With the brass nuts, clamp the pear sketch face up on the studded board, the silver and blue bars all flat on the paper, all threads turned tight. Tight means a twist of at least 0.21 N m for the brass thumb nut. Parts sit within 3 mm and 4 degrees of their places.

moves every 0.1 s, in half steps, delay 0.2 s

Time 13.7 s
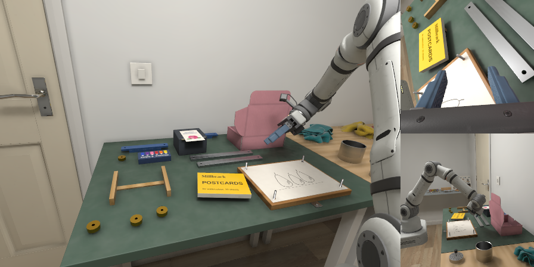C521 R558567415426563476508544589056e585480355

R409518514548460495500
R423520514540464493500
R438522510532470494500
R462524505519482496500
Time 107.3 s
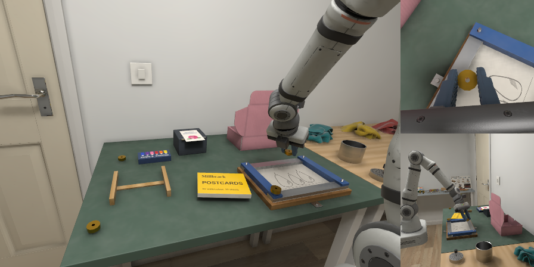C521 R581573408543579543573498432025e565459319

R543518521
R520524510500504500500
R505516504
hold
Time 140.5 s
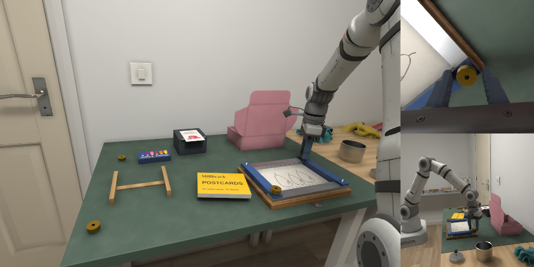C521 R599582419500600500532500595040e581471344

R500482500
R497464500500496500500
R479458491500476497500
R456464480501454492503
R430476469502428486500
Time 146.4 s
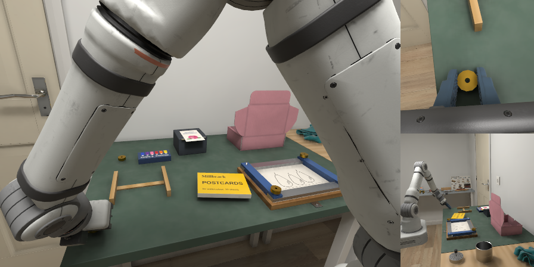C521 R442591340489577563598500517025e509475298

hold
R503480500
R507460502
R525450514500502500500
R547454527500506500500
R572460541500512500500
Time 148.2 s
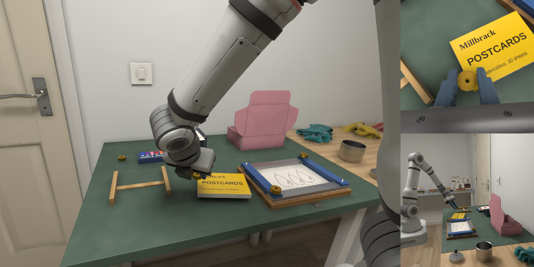C521 R504574370525577559592500460025e542460306

R613492529502534499500
R614490524502534499500
R614492521500534500500
R613492516500534500500
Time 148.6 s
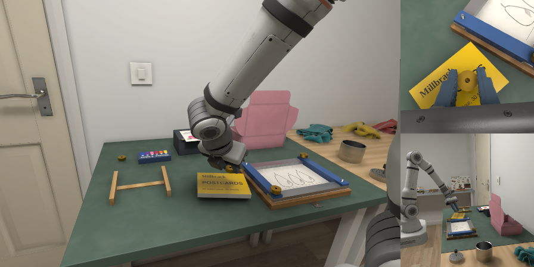C521 R527572377539577551579500439025e550458307

R615492512500534497500
R615492508500534497500
R617492504502534499500
R617492501500534500500
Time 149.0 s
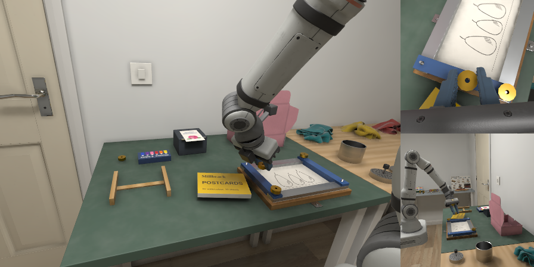C521 R552571379550577539562500422025e558457306

R616492500500534500500
R614494501500532497500
R614498501500530497500
R610502501502526499500
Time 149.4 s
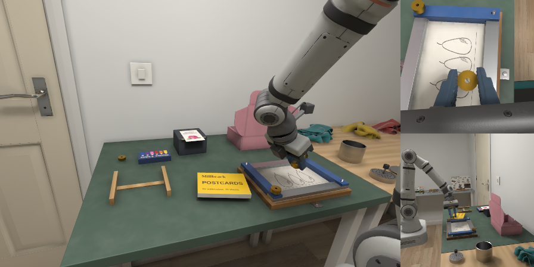C521 R576570379558578526541500409025e563456304

R606506502500520500500
R588512502499514498500
R570520504
R541526502502502499500
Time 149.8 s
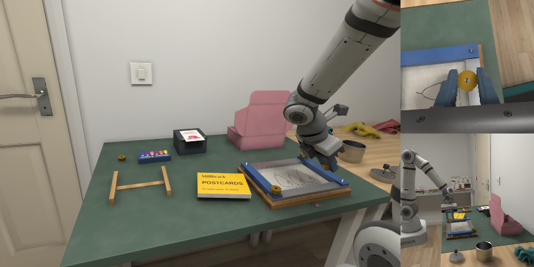C521 R599571379561578515524500403025e567457307

R518530501
R504520502
hold
hold
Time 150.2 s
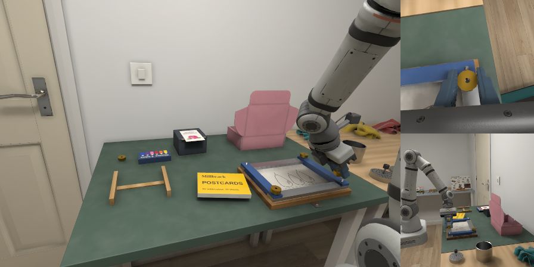C521 R606576379562577515522500403025e569458313

hold
R512502503
R528506507
R530508508
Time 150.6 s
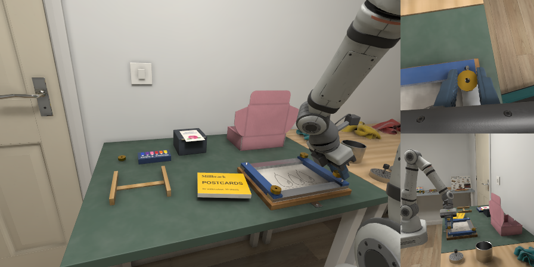C521 R606576379562577515523500403025e569458314

R526506506
R515506504
R506506501
R498506501
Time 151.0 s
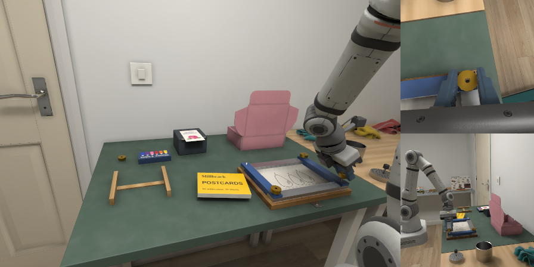C521 R612578381562577515523500403025e570459316

R497506500
R500508500
R500508500
hold
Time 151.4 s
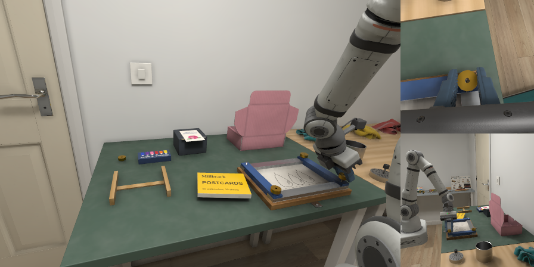C521 R612579381562577515523500403025e571459318

hold
hold
R500500500500500500515
hold
hold
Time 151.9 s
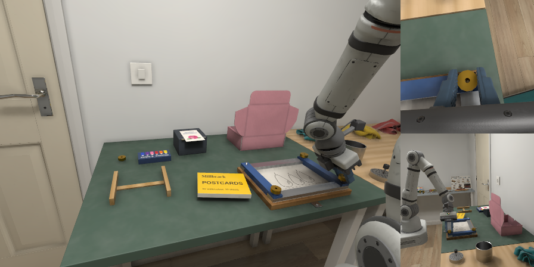C521 R612580381562577515523500403025e571459319

hold
hold
hold
R500500500498500504500
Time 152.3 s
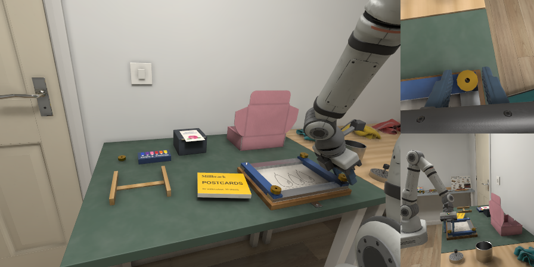C521 R612580381562577515523500403040e571459319

R500500500497500512500
R500502500495500521500
R500504497493500528500
R499504498492500533500
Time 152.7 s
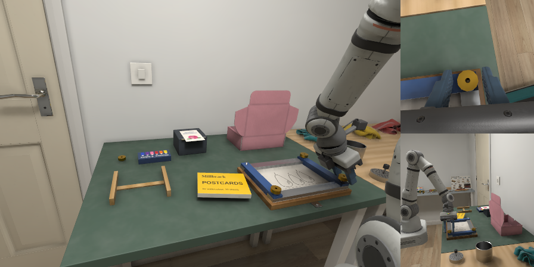C521 R612580381557581513523500403040e571459318

R497502500493500538500
R497502500492500540500
R496502498491500541500
R496502498489500540500
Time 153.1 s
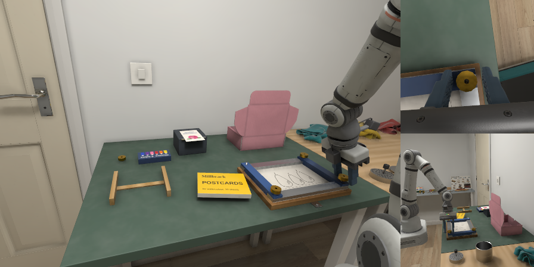C521 R612581380536593508522500403040e574459315

R494500499492500536500
R496500501494500529500
R497500500495498521500
R499500498497498512500
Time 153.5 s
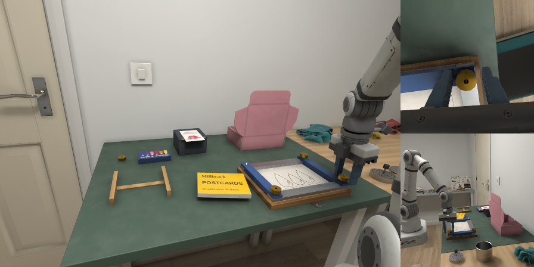C521 R611582380509600502522500402040e579459317

R499500498499500506500
hold
hold
hold
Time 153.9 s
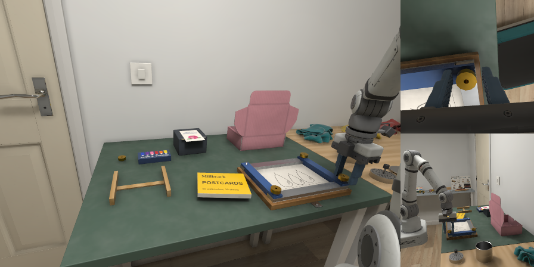C521 R610582380500600501522501403040e581460318

R498500501500500500476
R495500504500504500500
R497500502500520500500
R497500500500544500500
R500500500501574502500
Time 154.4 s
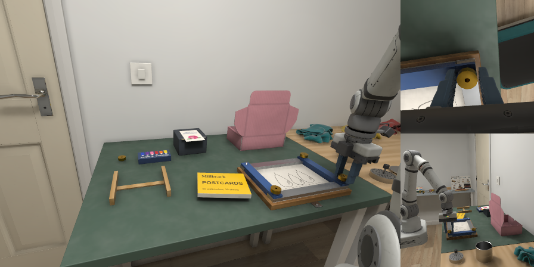C521 R610582380500600501520500402026e581460319

R500498500501596502500
R500498500501606502500
R498498501501608502500
R500498503501608502500
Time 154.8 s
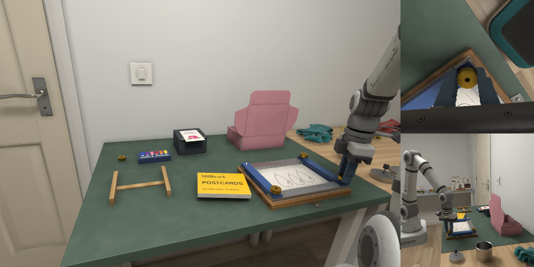C521 R610582380501600500464500407025e581460319

R500498503501608502500
R500498503504608502500
R501498504504608502500
R502498503504608502500
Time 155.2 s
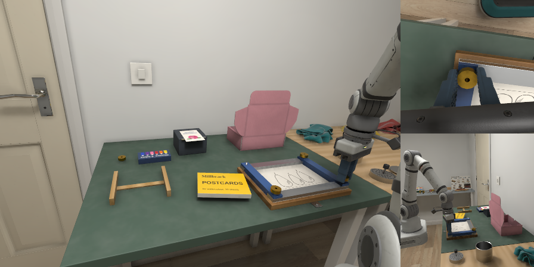C521 R610582380501600499408500460025e581460319

R502498503503608500500
R502498503503610500500
R502498503503610500500
R502498503503608500500
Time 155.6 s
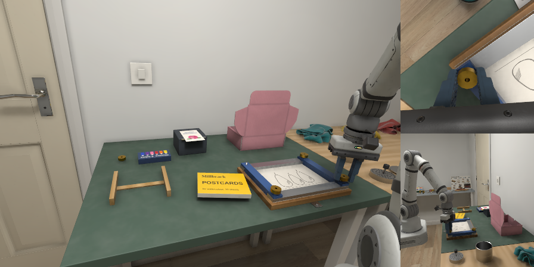C521 R609582380501600500407501537025e581460319

R505498504503608500500
R504498502504608502500
R504498502504608499500
R506498501503608500500
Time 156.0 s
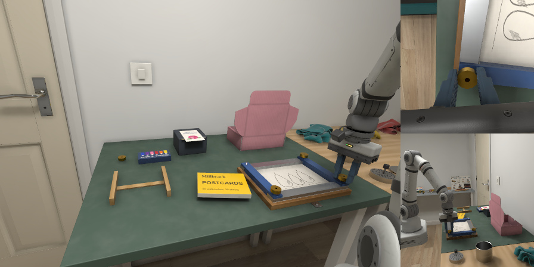C521 R609582380500600499461501592025e581460319

R506498501503610500500
R506498501503610500500
R506498501503608500500
R504498499502608499500
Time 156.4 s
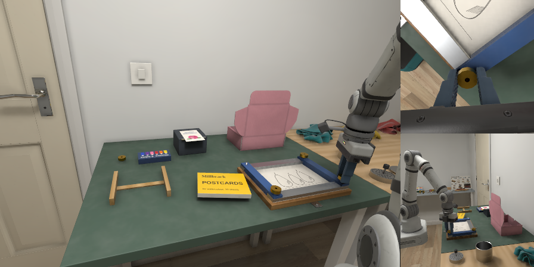C521 R609582380500600499539501592025e581460319

R504498499502608499500
R504498499502608499500
R503498498502606499500
R503498498502588499500
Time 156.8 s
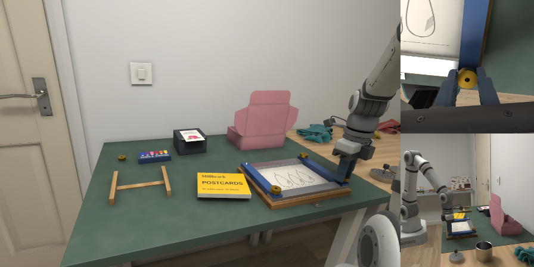C521 R609582381500600500593500538025e581460319

R503498498502564499500
R503498498502534499500
R502498499502512499500
hold
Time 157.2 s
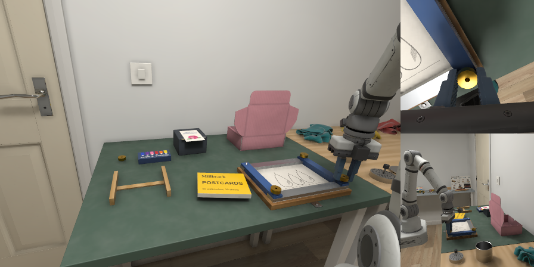C521 R609582381500600500598500482025e581460319

hold
R502498499502478499511
R502498499502454499500
R502498499500424500500
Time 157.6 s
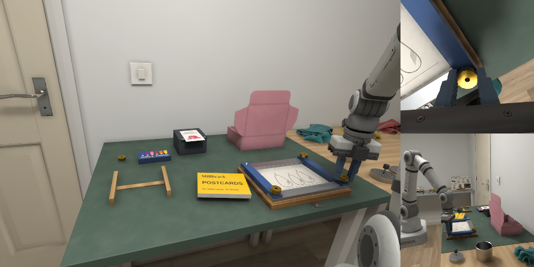C521 R610582381500600500598500481025e581460319

R502498499499398498500
R500500500499388498500
R499500498500386497500
R500500497500386500500
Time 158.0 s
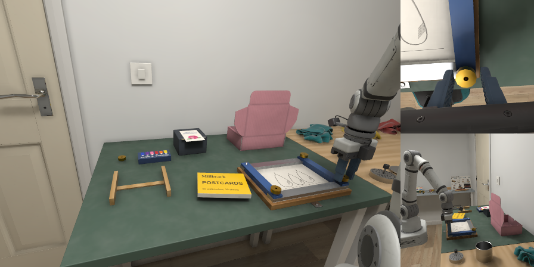C521 R610581381500600500591500540036e581460319

R500500500499386498500
R501500502499386498500
R500500500499386498500
R500498500499386498500
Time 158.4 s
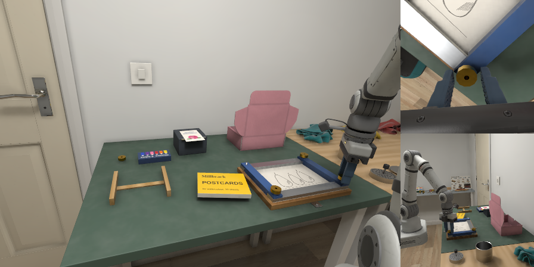C521 R610582380501600500532499595036e581460319

R500500500499386498500
R500500500499386498500
R500500500499388498500
R500498500499386498500
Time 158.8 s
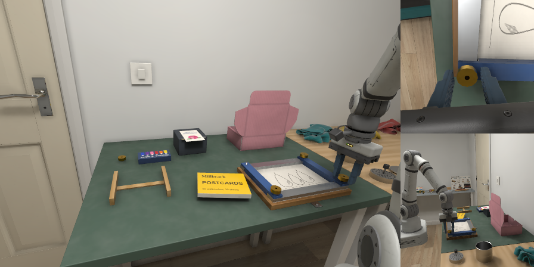C521 R610582380501600501451500587036e581460319

R500500500499386498500
R500500500497386500500
R500500500497386500500
R500500500499386498500
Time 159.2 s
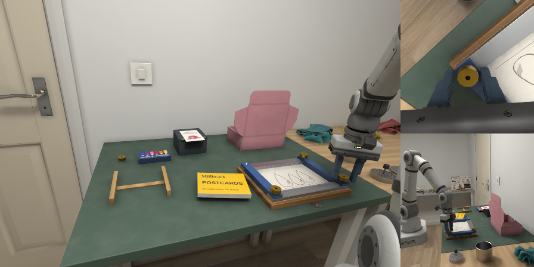C521 R610582380501600501403501523036e581460318

R500500500500386500500
R500500500500386500500
R500500500499388498500
R499500498499388498500
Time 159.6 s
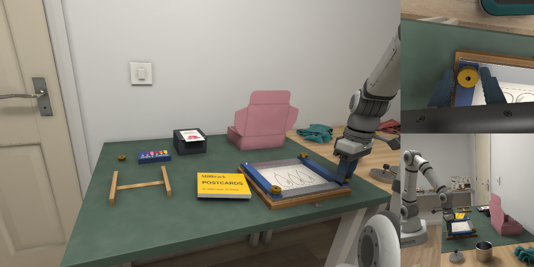C521 R610582380500600500418500443036e581460319

R500498500499386498500
R500498500499386498500
R500500500500386500500
R500500500500386500500
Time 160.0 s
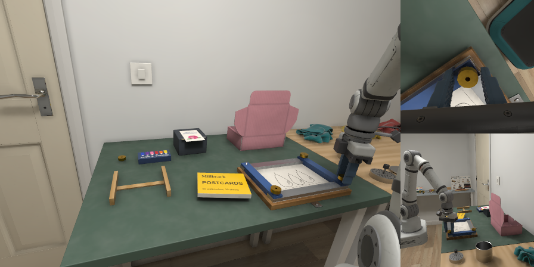C521 R610581380500600500486500401036e581460319

R502500499500390497500
R500500500500410497500
R500500500500438500480
R500500500500486500500
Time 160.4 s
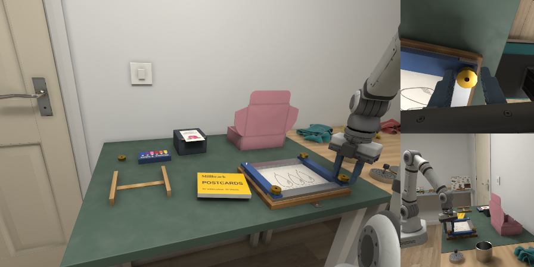C521 R610582380501600501562500421036e581460319

R500500500500532500500
R500498500501574502500
R502498499501602502500
R502498499501612502500
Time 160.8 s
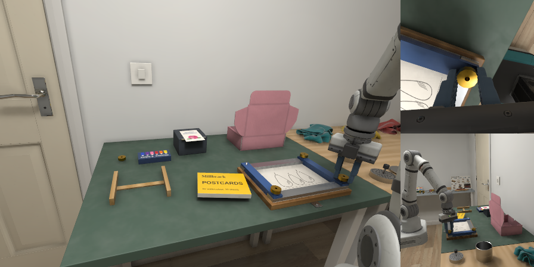C521 R610582380501600500562500421025e581460319

R500498500501614502500
R500498500501614502500
R501498502501614502500
R501498502503614500500
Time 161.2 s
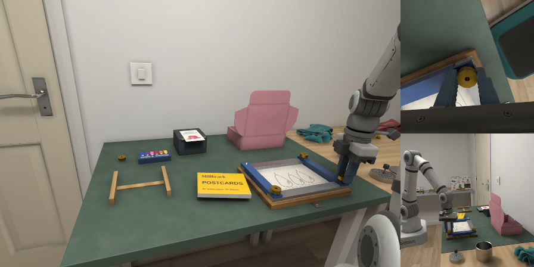C521 R610582380501600500496500400025e581460319

R501498502504614502500
R501498502504614502500
R501498502503614500500
R501498502503614500500
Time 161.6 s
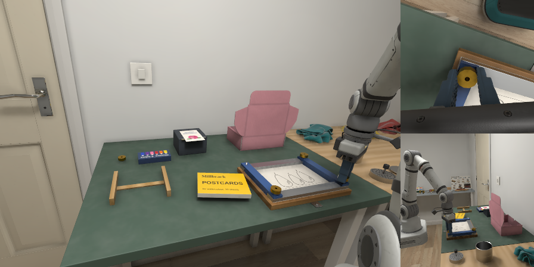C521 R610582380500600500417500444025e581460319

R501498502503614500500
R502498503503614500500
R502498503503614500500
R504498502503614500500
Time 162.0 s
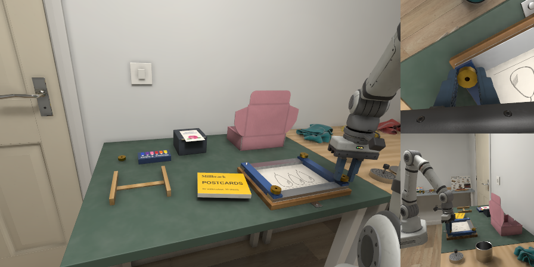C521 R609582380501600500403501523025e581460319

R504498502503614500500
R504498502503614500500
R504498502503614500500
R504498502504614499500
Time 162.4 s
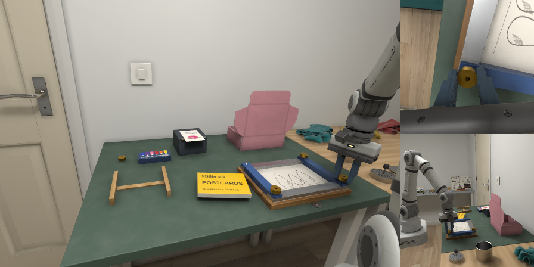C521 R609582380500600499452501588025e581460319

R504498502504614499500
R503498500504614499500
R503498500504614499500
R503498500504614499500
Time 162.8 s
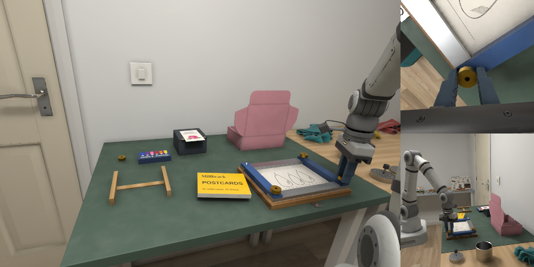C521 R609582380500600499532501595025e581460319

R503498500503612500500
R503498500503612500500
R503498500503610500500
R503498500503592500500
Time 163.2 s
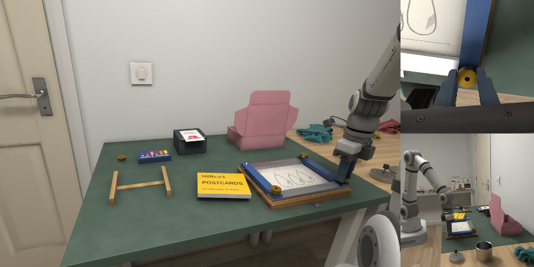C521 R609582380500600500591500541025e581460319

R503498500502566499500
R502498499502534499500
R502498499502512499500
hold
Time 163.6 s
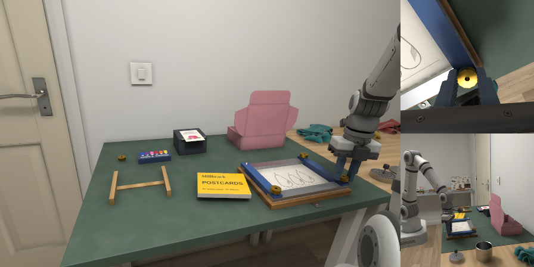C521 R609582380500600500599500483025e581460319

hold
R502498499500478500511
R502498499500452500500
R502498499502422499500
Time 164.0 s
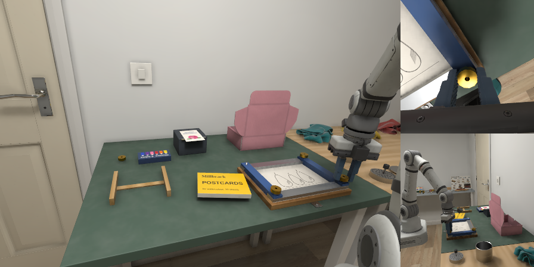C521 R609582380500600500598500482025e581460319

R502498499500398497500
R500498500499388498500
R500500500499386498500
R500500500499386498500
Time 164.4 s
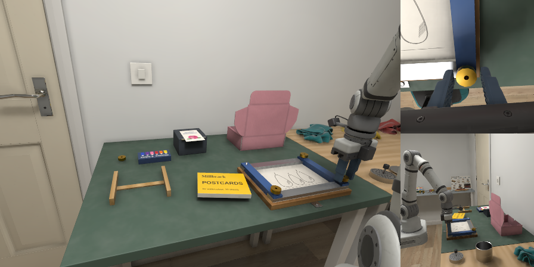C521 R610581380501600501591499541036e581460318

R500500500499386498500
R501500502499386498500
R500500500499386498500
R500500500499386498500
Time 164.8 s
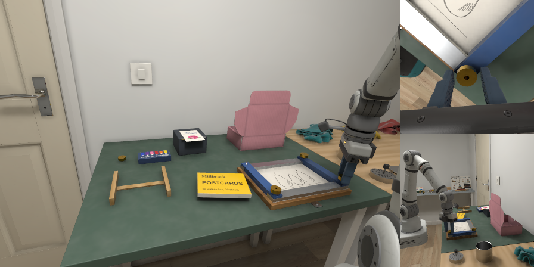C521 R610581380501600501531499595036e581460318

R500500500499386498500
R500500500497388500500
R500498500497388500500
R500500500499386498500
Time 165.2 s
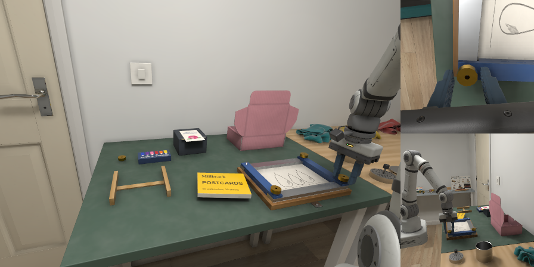C521 R610582380501600501450500587036e581460319

R500500500500386500500
R499500498499386498500
R500500500499386498500
R500500500499386498500
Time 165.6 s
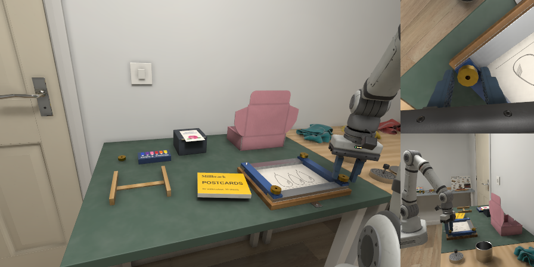C521 R610581380500600501402500522036e581460319

R500500500499386498500
R500500500499386498500
R500498500499386498500
R500498500500386500500
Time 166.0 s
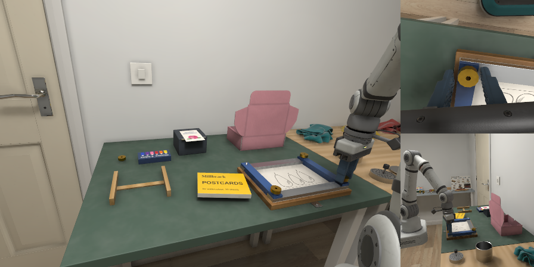C521 R610582380501600500418501443036e581460319

R500500500500386500500
R500500500499386498500
R500500500499386498500
R500500500499386498500
